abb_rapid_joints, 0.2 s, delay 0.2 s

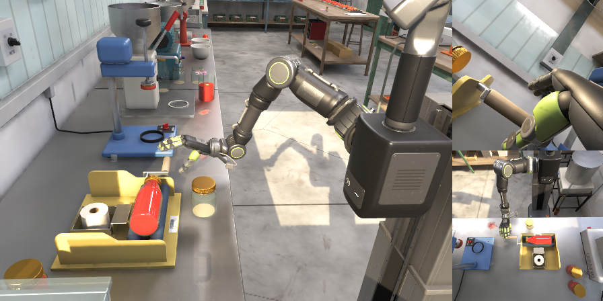R joints 128 35 -15 100 -47 71 15, 581 -313 87, 80 16 -59, 59 0 81, 83, tips 16 -2 113, 25 99 110, 7 102 115, -12 102 110, -29 98 91. Torso joints 767. Camera 484 687 658, -7 -88 -48, -100 6 3
MoveAbsJ [128.1,35.2,-15.1,99.9,-47.1,70.9,14.7], vmax, fine, tool0;
g_MoveTo 83.5;
Set_thumb [16.5,-2.5,113.2];
Set_index [24.7,99.2,110.0];
Set_middle [6.9,102.3,114.6];
Set_ring [-11.9,102.4,109.8];
Set_little [-29.2,97.9,90.6];
Set_torso [766.7];

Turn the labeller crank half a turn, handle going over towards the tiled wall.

MoveAbsJ [125.2,34.9,-12.8,96.9,-46.3,70.0,14.9], vmax, fine, tool0;
g_MoveTo 74.6;
Set_thumb [16.5,6.5,113.2];
Set_index [24.7,91.2,112.0];
Set_middle [6.9,94.3,114.6];
Set_ring [-10.9,94.4,110.8];
Set_little [-28.2,91.9,93.6];
